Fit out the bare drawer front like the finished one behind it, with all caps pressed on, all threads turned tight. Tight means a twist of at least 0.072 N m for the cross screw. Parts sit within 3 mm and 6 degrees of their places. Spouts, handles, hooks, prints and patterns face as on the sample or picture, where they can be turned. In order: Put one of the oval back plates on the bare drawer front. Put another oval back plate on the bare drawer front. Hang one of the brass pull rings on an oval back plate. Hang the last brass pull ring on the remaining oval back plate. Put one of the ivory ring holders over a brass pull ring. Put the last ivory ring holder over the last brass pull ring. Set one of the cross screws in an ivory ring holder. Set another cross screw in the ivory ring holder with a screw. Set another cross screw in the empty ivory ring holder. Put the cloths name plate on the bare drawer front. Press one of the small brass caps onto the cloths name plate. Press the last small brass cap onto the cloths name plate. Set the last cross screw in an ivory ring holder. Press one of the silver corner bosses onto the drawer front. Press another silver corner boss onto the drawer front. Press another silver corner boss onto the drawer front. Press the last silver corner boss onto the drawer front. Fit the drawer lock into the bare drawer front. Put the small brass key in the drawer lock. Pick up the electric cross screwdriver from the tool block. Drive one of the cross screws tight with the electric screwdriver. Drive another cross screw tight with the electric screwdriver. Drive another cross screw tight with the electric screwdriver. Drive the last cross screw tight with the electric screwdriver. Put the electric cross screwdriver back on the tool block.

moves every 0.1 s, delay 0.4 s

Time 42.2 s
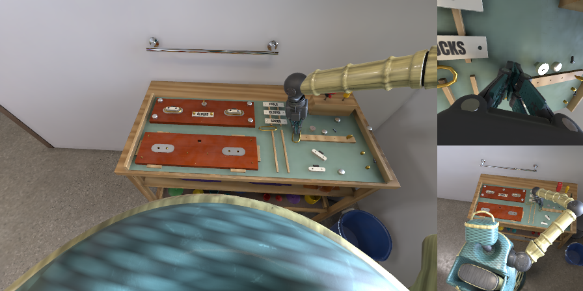C555 R588664389531595492590469470005e638544319

hold
hold
hold
R500500500
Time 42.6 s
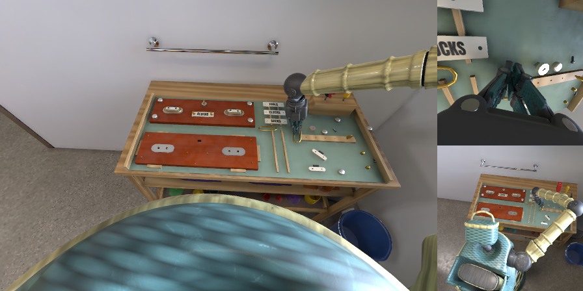C555 R588665389531595493590469469000e638544319

hold
hold
hold
R499499500500500500540
R499500500500500500540
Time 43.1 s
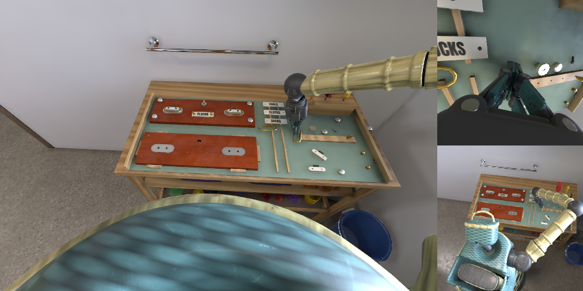C555 R588665389531595493590469469000e638544319

R500500500500500500540
R500502499500500500531
R500501500
hold
R499498500
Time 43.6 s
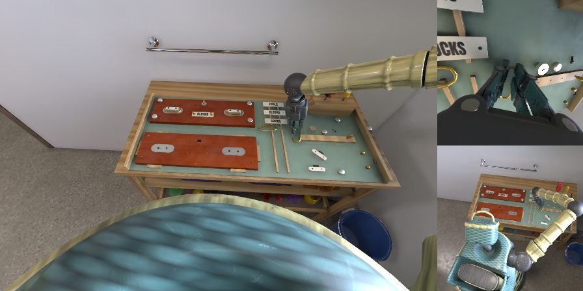C555 R588664389531595493590469469028e638544319

R499493500
R500487500
R500483500
R500484500
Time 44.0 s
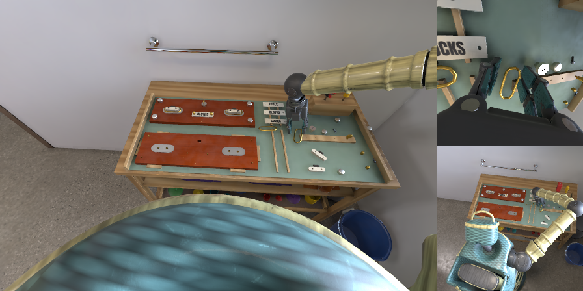C555 R588664389530595493590469469046e638544319

R499489500
R500493500
R500496500
R500497500
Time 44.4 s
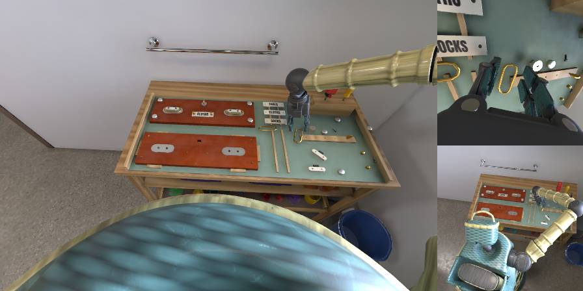C555 R588658389530595494590469469046e639540317

hold
hold
hold
R500493500
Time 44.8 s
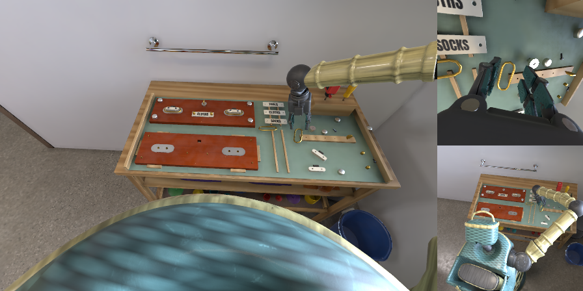C555 R588656389531595493590469469046e639539317

R499487500
R496484500
R493488501
R493498502
R494509502
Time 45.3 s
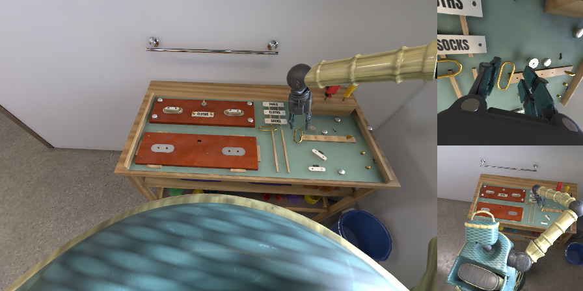C555 R588655389531595493590469469046e639538316

R497513501
R498511500
R499507499
R499504500
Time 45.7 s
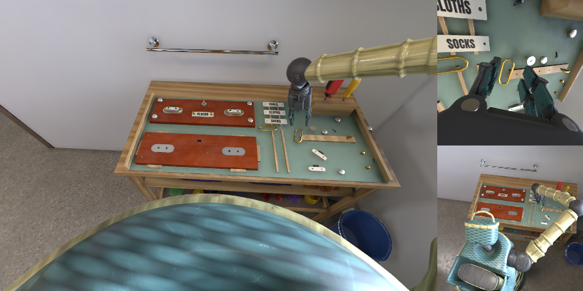C555 R586650390530595493590469469046e639536317

hold
hold
hold
R500492499
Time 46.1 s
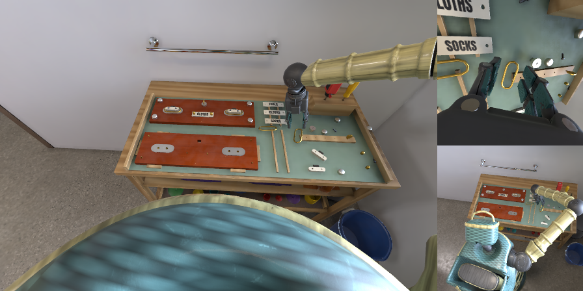C555 R585655390531595493590469469046e637538318

R501486498500500501500
R503484495501500505500
R507487491502500510500
R513493485503500515500e541510461
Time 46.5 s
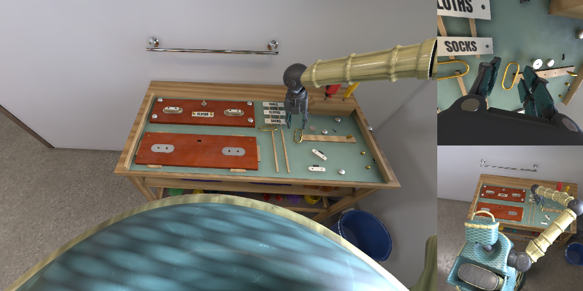C555 R585656390531595493590469469046e637539319

R516500481503500519500
R513508484503501517500
R508514489502501511500
R502515495501500506500
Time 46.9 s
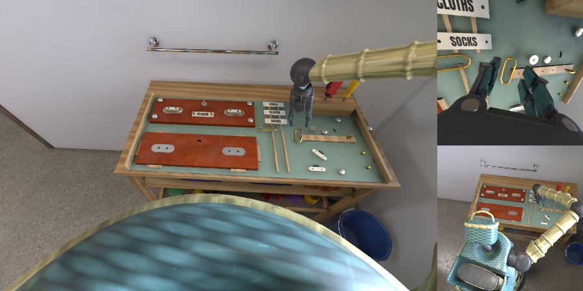C555 R587650388523597495592476469046e644537312

R500511499
R500507499
R500505499
hold
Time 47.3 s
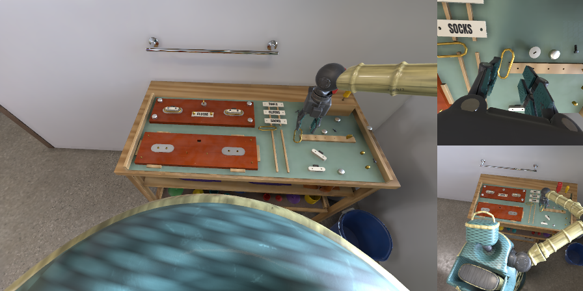C555 R592652382501600499595499468046e658544297

hold
hold
hold
R499504500500500500469
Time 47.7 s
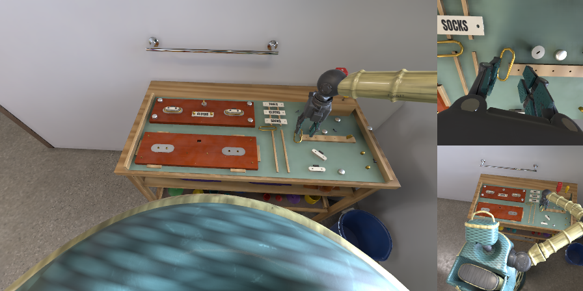C555 R592656381499600500595501468046e660546296

R499508500
R500511499
R500510499
R500508500
R500504500
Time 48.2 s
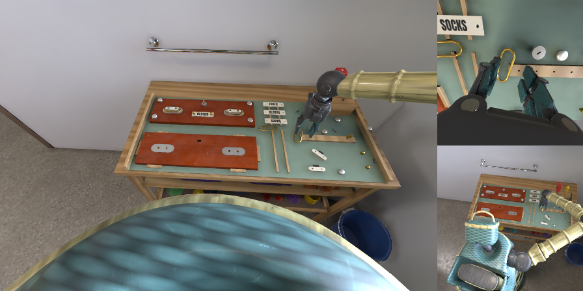C555 R592657381499600500595501468046e660547296

R500502500
hold
hold
hold
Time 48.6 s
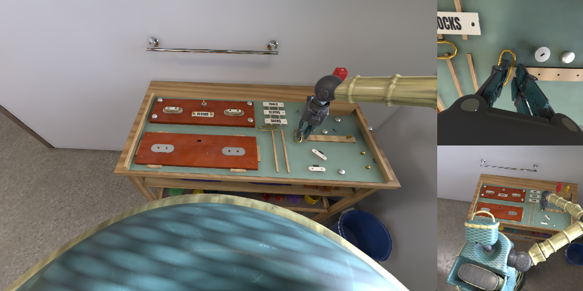C555 R592661381499600500595501468015e659549297

R499500500
R499502499
R500504499
R500504500
R500503500
R499503500
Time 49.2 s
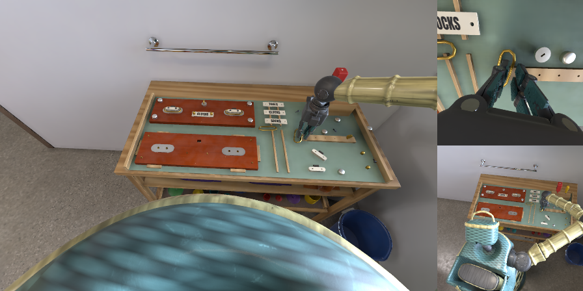C555 R592662381499600500595501468015e659549297

R499502500
R500500500
hold
hold
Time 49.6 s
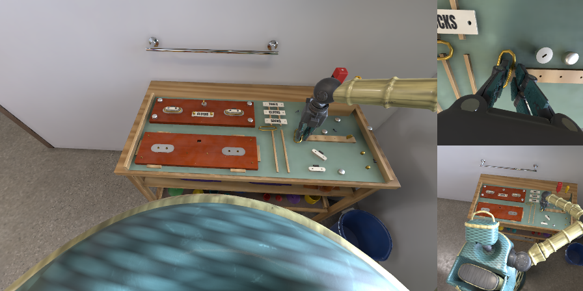C555 R592664381499600500595501468015e659550298

hold
hold
hold
R499500500500500500485
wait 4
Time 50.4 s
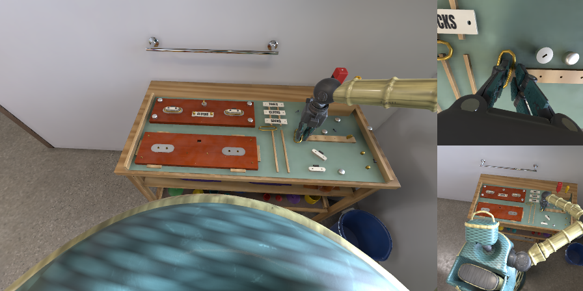C555 R592664381499600500595501468015e659550298

hold
R500491500
R499482500
R494471499500501500500
R486466498500503499500
R471473496501507499500
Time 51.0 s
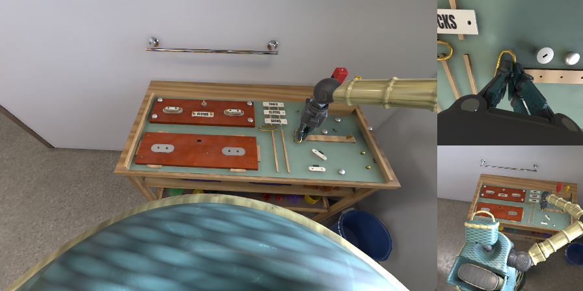C555 R592664381499600500595501468005e659550298

R456486494503510500500
R445495492504513500500
R440498491504515501500
R437499490504515501500e473493529
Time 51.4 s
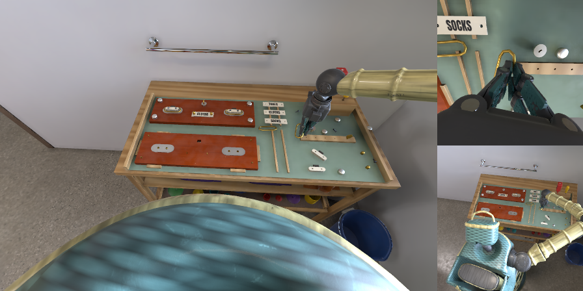C555 R588651380499600501594501465005e658542297

R437499491504515501500e470496531
R438500491504515501500
R438500490504515502500
R437500490504515502500
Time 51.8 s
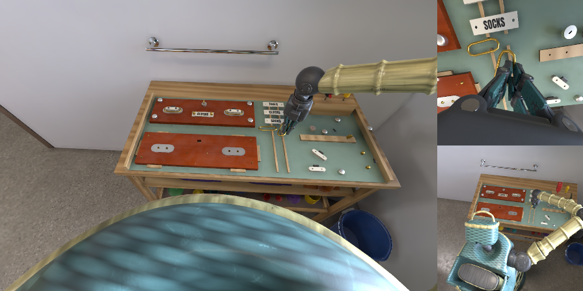C555 R568649377500600505586503449005e650538305

R437500490504516502500
R437500490504516503500e456501530
R437500490505515503500e454504529
R438499491505515503500
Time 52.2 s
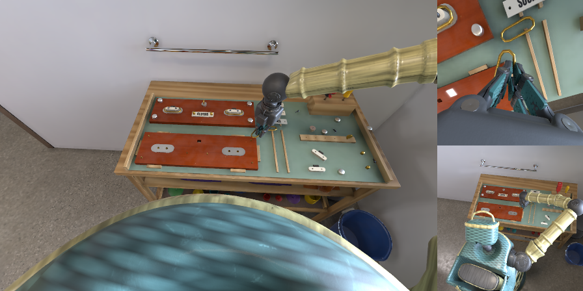C555 R540649373500599511572507431005e635536319

R438499491504515503500
R437499490504515504500
R437500490505515504500e445506521
R438500490505515504500e444508519
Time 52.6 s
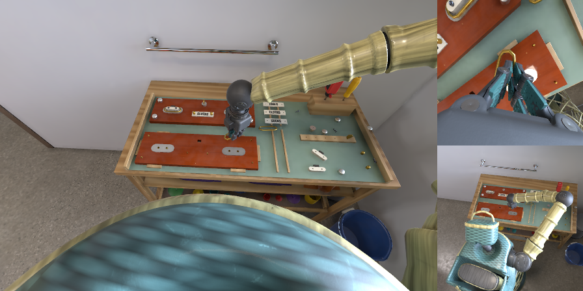C555 R513649369500599517554514417005e615535333

R438500490504515504500e443508516
R438499491504514504500e443509513
R438500490505514504500
R441500491505514505500
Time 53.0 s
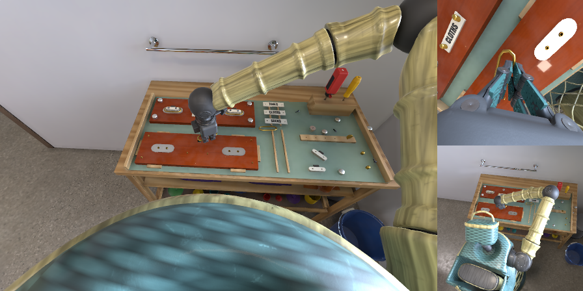C555 R485649365500597523533522408005e591536344

R447502491504513505500
R461510494503509503500
R476518496502505502500
R489519498501502502500
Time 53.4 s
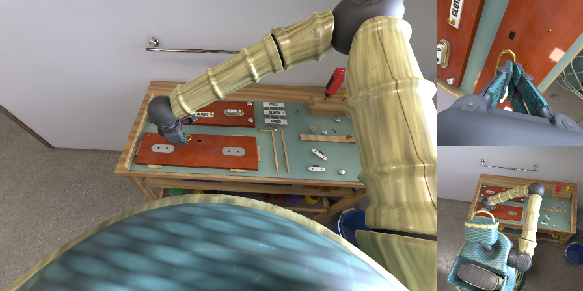C555 R458650360501596529510528405005e565541350

R498515499
R501509500
R501505500
hold
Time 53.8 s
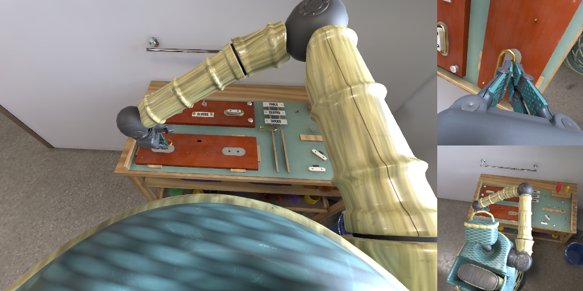C555 R440655357501594533495533406005e546547351

hold
hold
hold
hold
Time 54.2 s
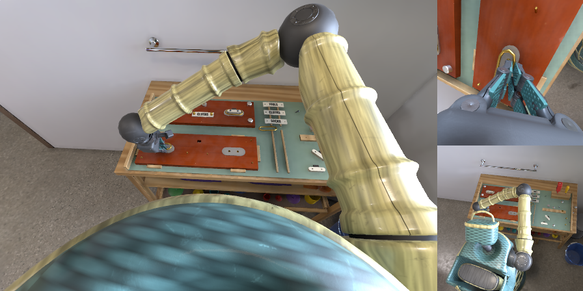C555 R440659357500594533495533406005e545549352

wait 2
R500501501
R500503501501501500500
R500504501
R500505500
R500505500
R500505500
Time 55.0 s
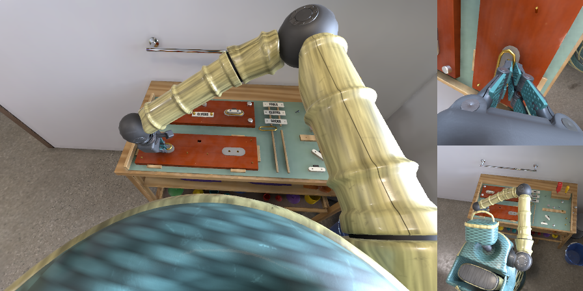C555 R440659358501594533494533406005e545549352

R500505500
R500506499
R500500500
hold
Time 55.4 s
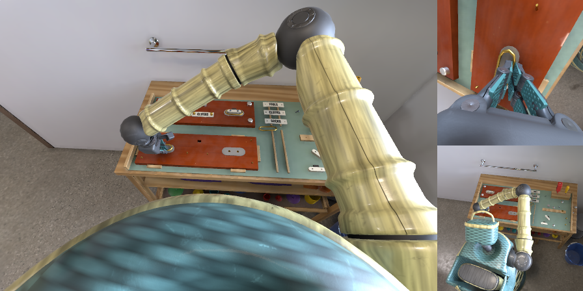C555 R440661358501594534494534406005e544550352

R500500500
hold
hold
hold
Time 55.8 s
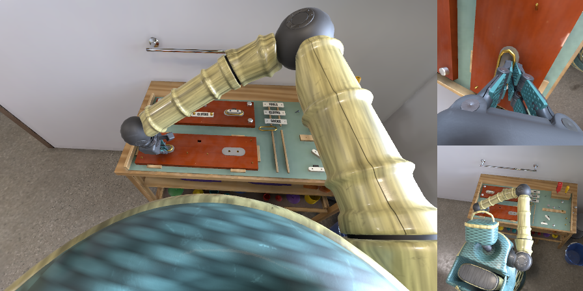C555 R440662358501594534494534406005e544550352

R499500500500500500510
hold
hold
hold
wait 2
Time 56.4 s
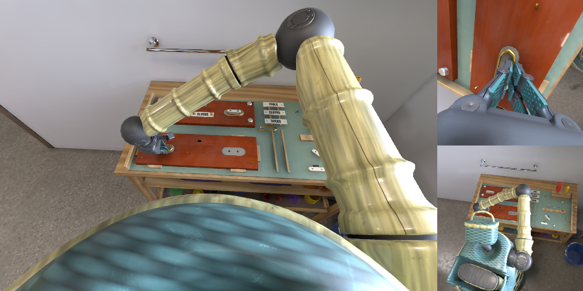C555 R440662358501594534494534406006e544550352

R500494499
R501485500500500500530
R506475502499500500500
R513471503
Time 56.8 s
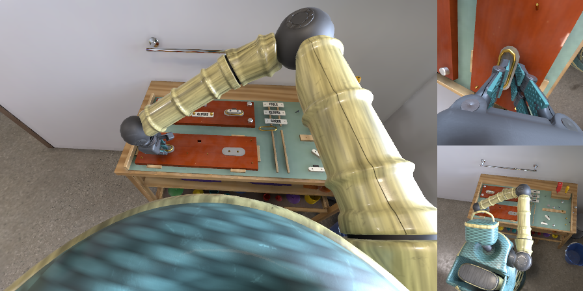C555 R440661358501594534494534406015e544550352

R527479507498499500500
R541489511497499500500
R551496514495499500500
R556499515495499500500
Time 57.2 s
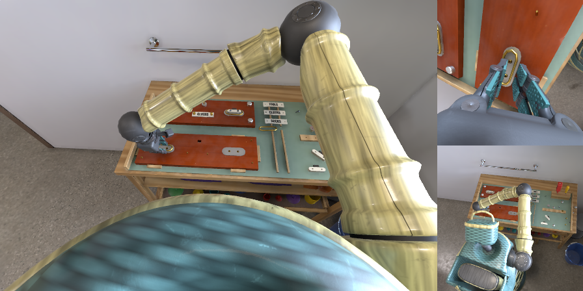C555 R441655358501594533494533406032e547546351

R558500515495499499500e559500492
R558500515495499499500
R558501515495499500500
R558500516495499500500
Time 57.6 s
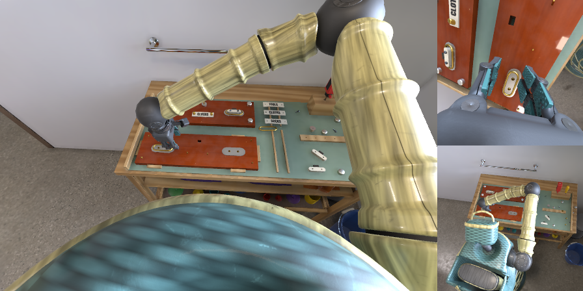C555 R457649362500596529495529404045e564541350

R557500515495499499500
R557500515495499499500e549502481
R558500515495499500500e548505479
R558500516495499500500e547504477
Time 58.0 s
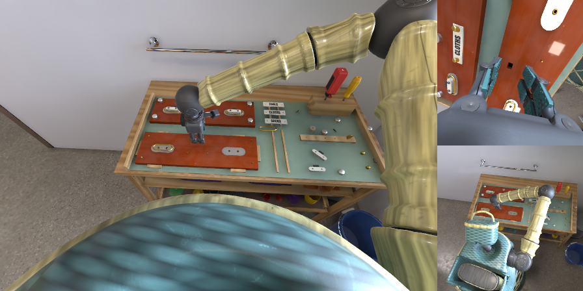C555 R482649369500597522497522403045e590541345

R558500516495499499500e542504477
R557500515495499499500
R557500515495499500500
R557500515495499500500
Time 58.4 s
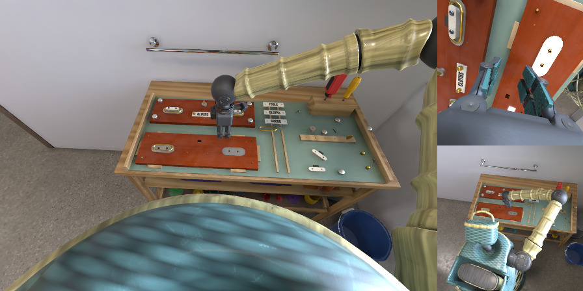C555 R508649376499599515499515401045e613542336

R554500515496499500500
R548501513496500499500
R536508509497500499500
R523515506
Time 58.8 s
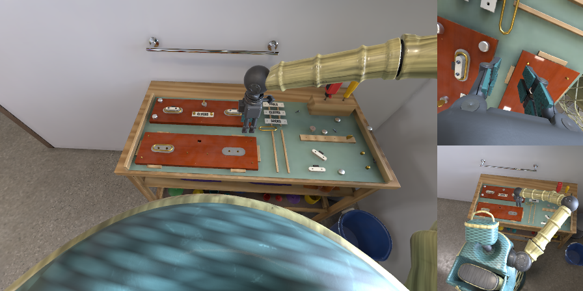C555 R533649382499600508501508400045e630543326

R511516503499499500500
R503512501
R499508500500500499500
R499505500
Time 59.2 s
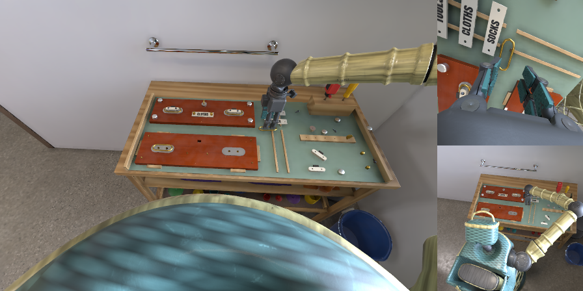C555 R554651388499600502501502400045e641546318

Re501504500
hold
hold
hold
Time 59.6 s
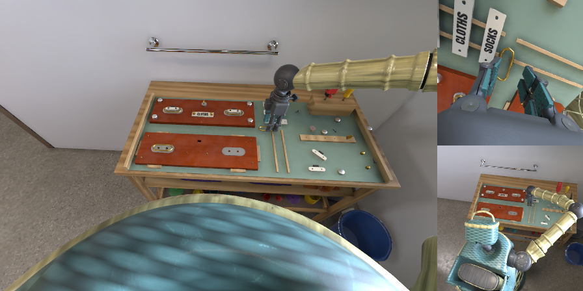C555 R557656389499600501502501400045e641549318

hold
hold
R499504500500500500469
R499509500
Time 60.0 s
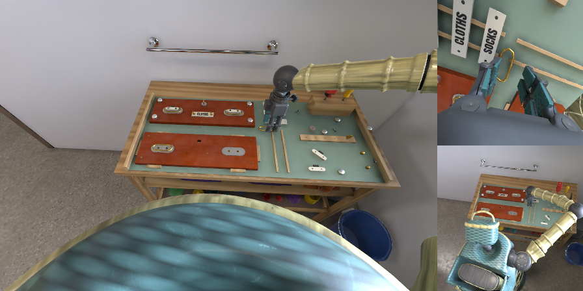C555 R557657389499600501502501400045e641550318

R499512500
R500511500
R500508500
R500504500
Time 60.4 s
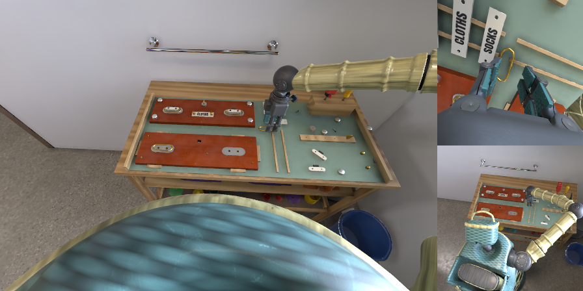C555 R557657389499600501502501400039e641550318

hold
R499500500
hold
hold
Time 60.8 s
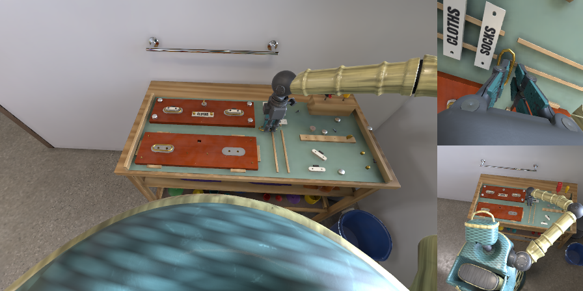C555 R557662389499600501502501400014e641552319

R500500500
R500502500
R500503500
R500504500
R500503500
R499503499
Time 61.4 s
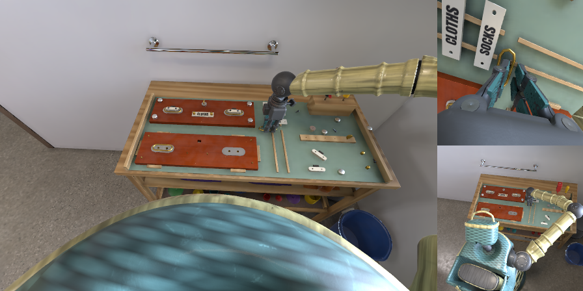C555 R557663389499600501502501400014e640553320

R499503500
R500503500
R500500500
hold
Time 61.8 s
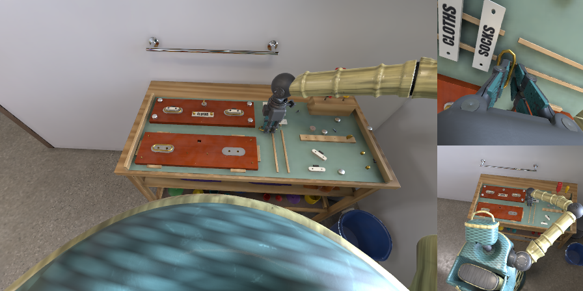C555 R557664389499600501502501400014e640553320

hold
hold
hold
hold
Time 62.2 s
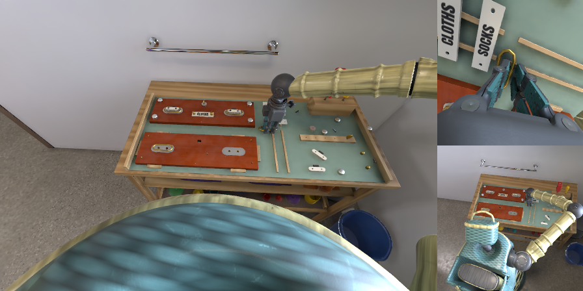C555 R557664389500600501502501400015e640554320

R500500500500500500485
hold
hold
hold
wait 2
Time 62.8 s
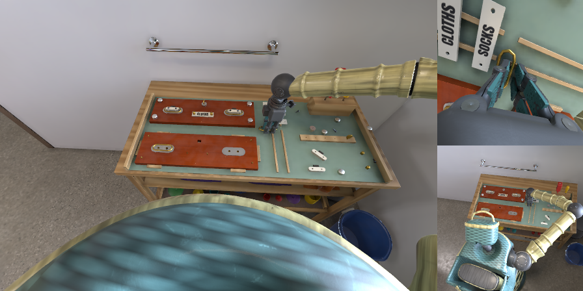C555 R557664389499600501502501400010e640554320

R499492500
R499483499
R496471497501500500500
R490466492502501500500
R479472483503501500500
R468484474505501500500
